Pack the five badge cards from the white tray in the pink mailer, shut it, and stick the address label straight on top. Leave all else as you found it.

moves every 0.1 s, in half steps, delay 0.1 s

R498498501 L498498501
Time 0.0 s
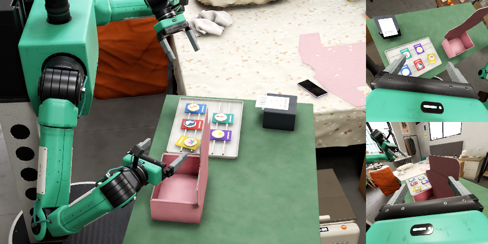C537 R484764572554507584584500446110e397823559 L497754685543573447432488428110e482759794

R498492501 L499492503
R497478503e502482499 L497480503e498482501
R497462503e500464500 L497464503e498466501
R496454502e502456499 L496454502e500458500
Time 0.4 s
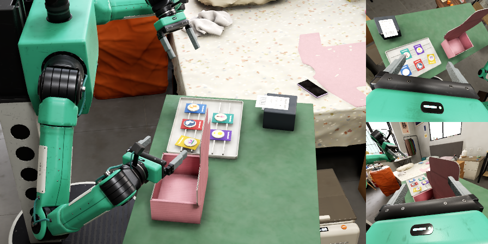C537 R484761572554507584584500446110e397822559 L497751685543573447432488428110e482758794

R498456501e502458499 L496456502e500460500
R498464501e499460503 L498464501e496464502
R499478503e499476503 L499480503
R497492503
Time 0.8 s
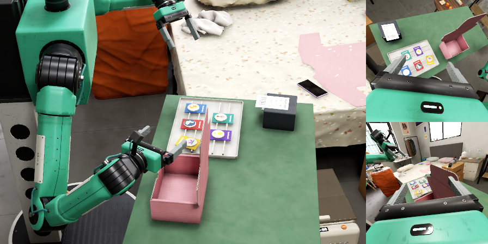C537 R484753572554507584584500446110e397813559 L497743685543573447432488428110e482748794

hold
hold
hold
B499499499
B494494497
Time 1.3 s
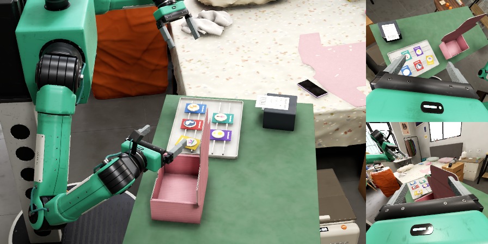C537 R484752572554507584584500446110e396812559 L497743685543573447432488428110e482748795

B486485492
B477476487
B469468482
B462462479
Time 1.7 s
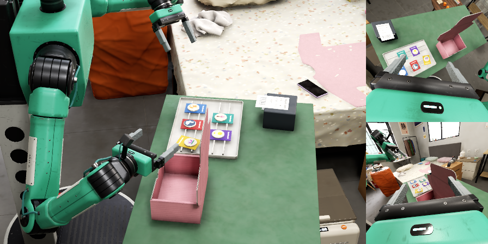C537 R477752564556508583583500444110e388812553 L492743677542573446431487429110e479748786

B458458476
B456456475
B456456475
B458458476
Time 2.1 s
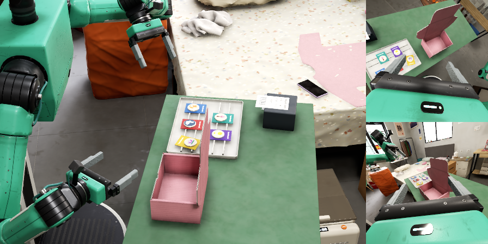C537 R451752539561507579579500438110e362812535 L474742650538573443426488434110e469748761

B462461478
B468467481
B474474485
B483483490
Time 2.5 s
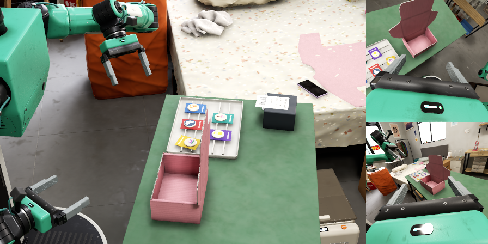C537 R423753515567507574574500433110e333812517 L454742624534573441421488440110e457748734

B492492495
hold
hold
hold
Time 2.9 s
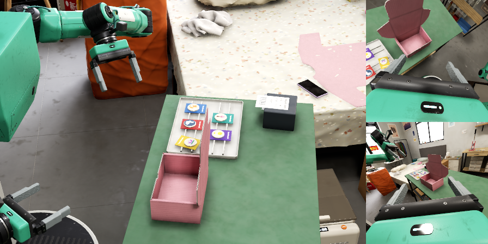C537 R418752512568507573573500432110e330812515 L451743621533573440420488441110e455748732

hold
hold
hold
hold
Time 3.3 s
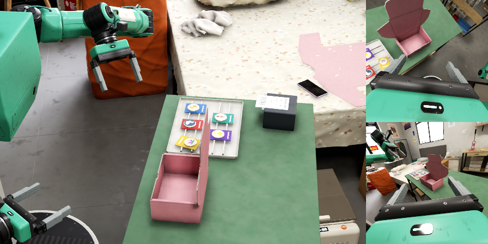C537 R418752511568507573573500432110e330812515 L451742620533573440420488441110e456748731

R500498503
hold
hold
E513500
E540500
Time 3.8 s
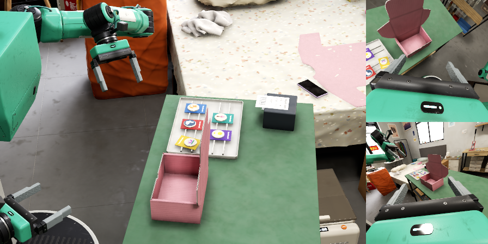C537 R418752512568507573573500432110e330812515 L451743621533573440420488441110e456748731

E574500
E604500
E622500
E624500
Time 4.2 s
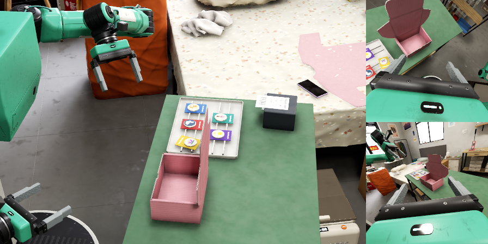C537 R418752512568507573573500432110e330812515 L451743621533573440420488441110e456748731

E610500
E581500
hold
hold
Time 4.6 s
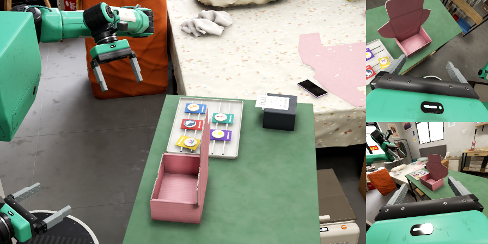C537 R418752512568507573573500432110e330812515 L451743621533573440420488441110e456748731

hold
hold
hold
hold
hold
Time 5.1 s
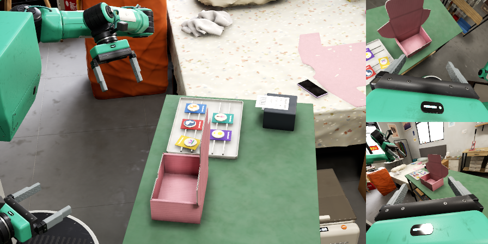C537 R418752512568507573573500432110e330812515 L451743621533573440420488441110e456748731

L512520519503494503466
L529542539507486506500
L541560556509480508500
L546568563509476508500
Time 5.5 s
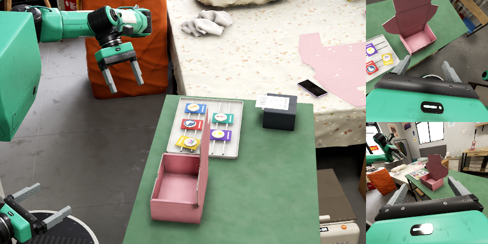C537 R418753512568507573573500432110e330812515 L456749626535576445425488435077e453750735

L549574566510476508500
L549576566510476510500
L549574566510476510500
L549574566512474509500
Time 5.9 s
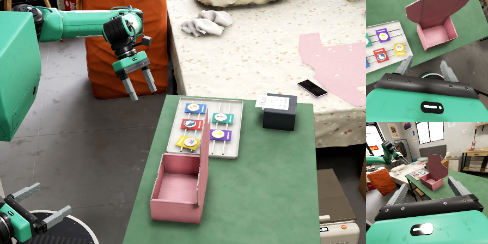C537 R418752512568507573573500432110e330812515 L467765640538582457439487422076e445756747

L549574566512474509500
L549574566510476510500
L549574566510476510500
L547574567512474509500
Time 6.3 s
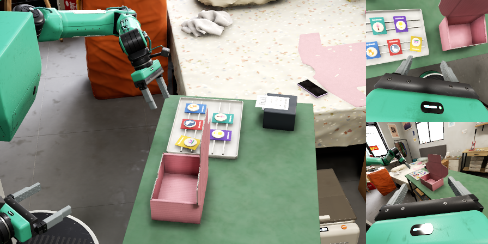C537 R418752512568507573573500432110e330812515 L478782654538588471456490411076e437759756

L548574565512474509500
R498498502 L548574565510476508500
L548572565510476508500
L544568562510476508500
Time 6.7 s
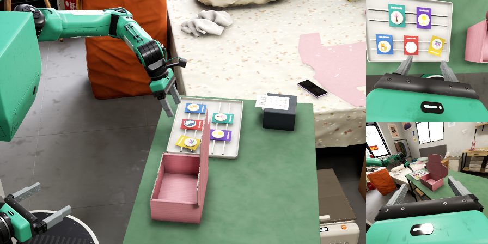C537 R418752512568507573573500432110e330812515 L489799669535593486474495404076e433762759

L537554549509480508500
L525542536507486506500
L512522521
hold
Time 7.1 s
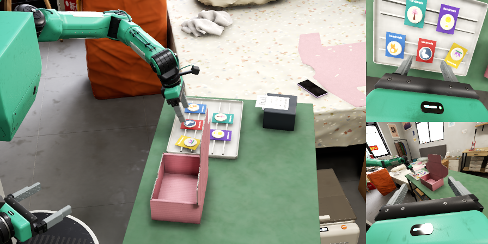C537 R418752512568507573573500432110e330812515 L496810678531595496487500401076e431765760

hold
hold
L500498500500498500500
hold
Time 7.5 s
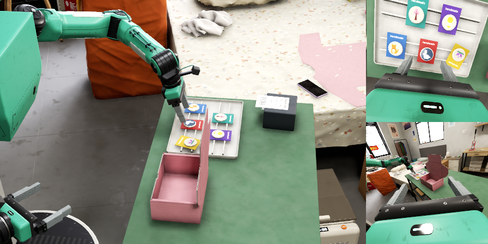C537 R418752512568507573573500432110e330812515 L497810679531595496487500401076e431765760

L504504499500500500500
L515518497500502500500
L523532497
L523540497500502498500
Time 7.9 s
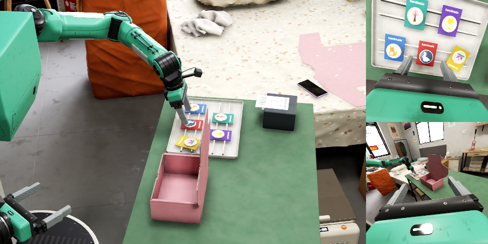C537 R418752512568507573573500432110e330812515 L499813678531595496487500401076e432765759

L517540497
L508534500500502500500
L502520500
L500508502
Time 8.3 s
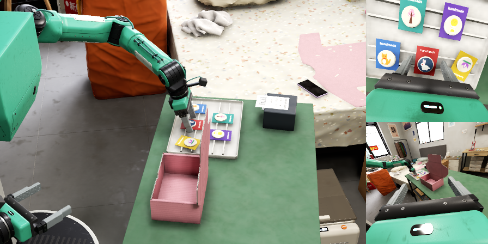C537 R418752512568507573573500432110e330812515 L503821678531595496486500401076e432769756

hold
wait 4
L498496502
hold
hold
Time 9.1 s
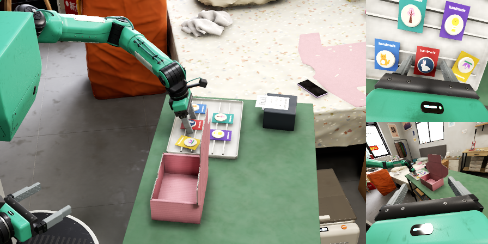C537 R418752512568507573573500432110e330812515 L503822678531595496486500401076e432769756

hold
L498498500500500500476
hold
hold
L498498502
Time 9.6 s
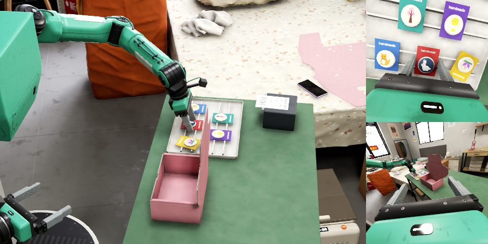C537 R418752512568507573573500432110e330812515 L503822678531595496486500401057e432769756

hold
L498498502500500500494
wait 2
L494472501498500500490
L490442498
L486424479
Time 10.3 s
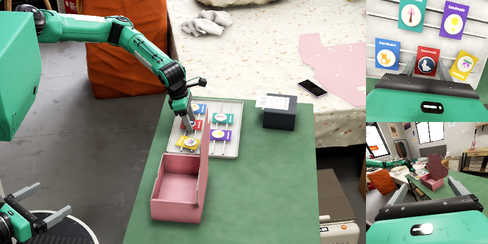C537 R418752512568507573573500432110e330812515 L502819677531595495486500401057e432768757

L486424452
L491440427502500500500
L495460409
L494474401
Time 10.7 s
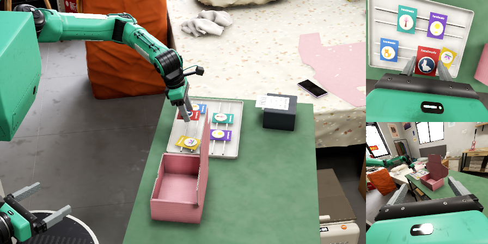C537 R418752512568507573573500432110e330812515 L500804668531595495486500401057e438765751

L494476401
L492478400
L491482400
L489486399
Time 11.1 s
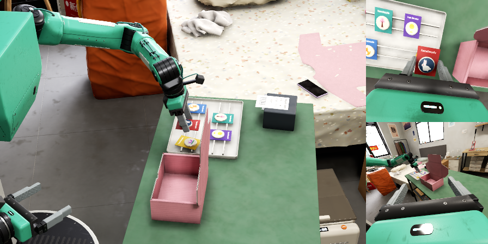C537 R418752512568507573573500432110e330812515 L499799646531595496486500401057e449766733

L486488401
L484492401
L484492401
L482494400
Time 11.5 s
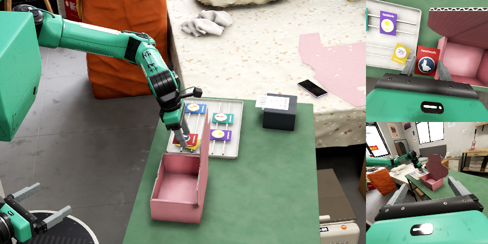C537 R418752512568507573573500432110e330812515 L497797624531595496486500401057e456766713

L482496400
L482494402
L483494406
L485496425
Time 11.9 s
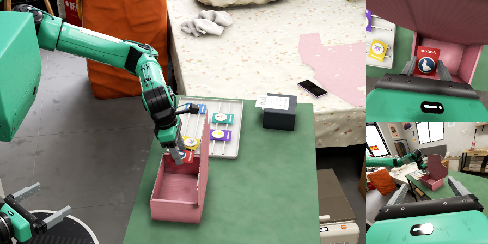C537 R418752512568507573573500432110e330812515 L494797601530595496486500401057e458765692

L489496447
L493496474
L497496493
hold
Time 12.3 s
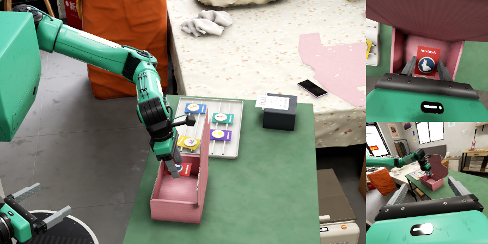C537 R418752512568507573573500432110e330812515 L492796588531595496486500401057e458763680

L498498502
L498502502
L502522500
L506546501500500502500
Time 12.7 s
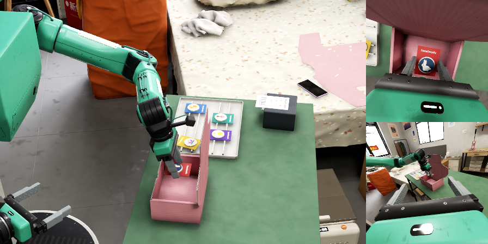C537 R418752512568507573573500432110e330812515 L492797588531595496486500401057e458763680

L508568500501500504500
L508580500501502504500
L506574499
L503562503500500502500
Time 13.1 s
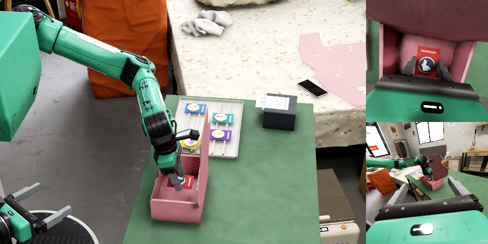C537 R418752512568507573573500432110e330812515 L494810588528596496485500401057e456769679

L502546502
L502532502
L500514502
hold
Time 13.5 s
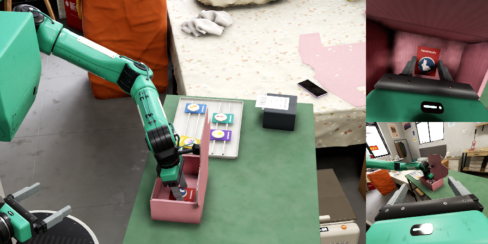C537 R418752512568507573573500432110e330812515 L495822588527596496485500401057e454773679

hold
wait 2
L500498502500500500519
hold
L498498502
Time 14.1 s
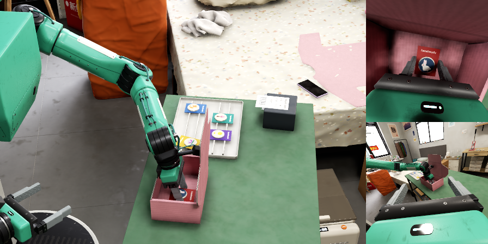C537 R418752512568507573573500432110e330812515 L495822588527596496486500401063e453774679

hold
hold
hold
L497470503498500498500
L496438507
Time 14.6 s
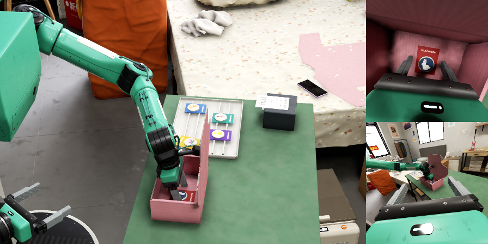C537 R418752512568507573573500432110e330812515 L495822588527596496485500401076e453774679

L496412511498500498500
L495402515501500496500
L501408535501500496500
L506424559498500498500
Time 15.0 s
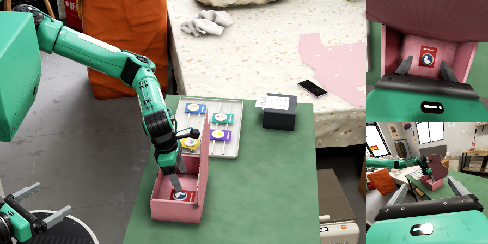C537 R418752512568507573573500432110e330812515 L494806590530595496485500401076e457767682

L513458584498500498500
L518486600
L521502605
L521504605
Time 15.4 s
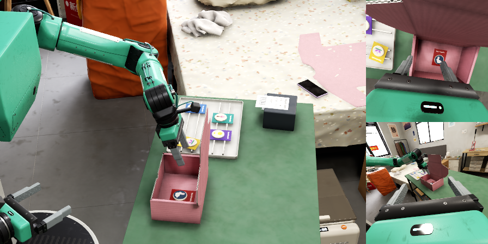C537 R418752512568507573573500432110e330812515 L496795606532595495485500401076e459764697

L521506605500500498500e483510588
L523508603
L532514601
L541518597500498498500
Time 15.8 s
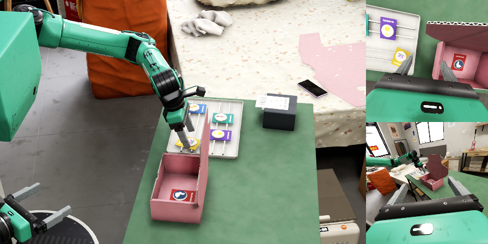C537 R418752512568507573573500432110e330812515 L501797629533594495485500401076e455765718

L548524590
L556528585
L561530578
L562530572498500498500
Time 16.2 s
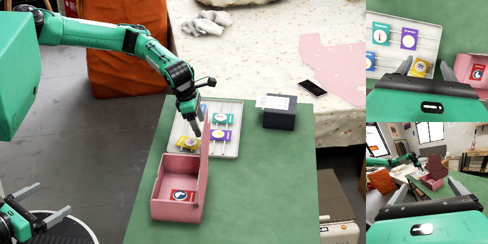C537 R418752512568507573573500432110e330812515 L512802648533594495486500401076e450765732

L552526556
L538518543
L520508523500500498500
hold
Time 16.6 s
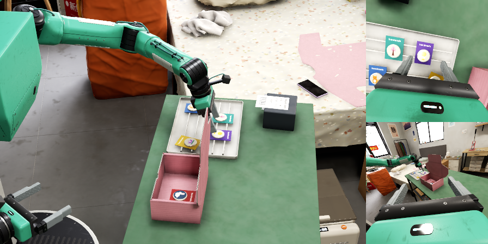C537 R418752512568507573573500432110e330812515 L524808662534594495486500401076e447765737

hold
hold
L502518500
L508536502
